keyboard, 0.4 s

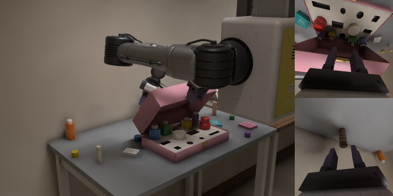R -25 482 1506, -43 90 4, -10 0 -100, 40. L 179 369 1203, -27 91 33, -77 0 -64, 40. Base. Camera 580, 0 29 96, 100 1 0

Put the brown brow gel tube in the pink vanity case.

R> a2 f10 w1 L> x10
